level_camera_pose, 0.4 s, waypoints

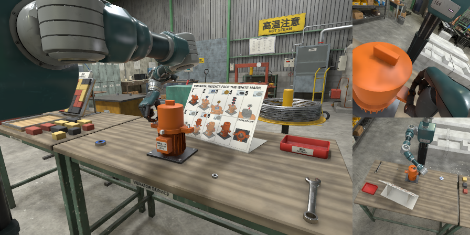R -98 211 816, 17 98 -11, -56 0 -83, 3, tips 18 33 106, 18 59 108, 7 44 65, -10 41 58, -21 40 52. Base. Camera 1190, -1 23 97, 100 4 0
R475553454517598489444500417003t500500500i500500500m500500500r500500500l500500500 B500500500

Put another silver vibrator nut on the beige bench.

R475550454517598489444500417000t500508496i502489494m500501497r499501499l500501498
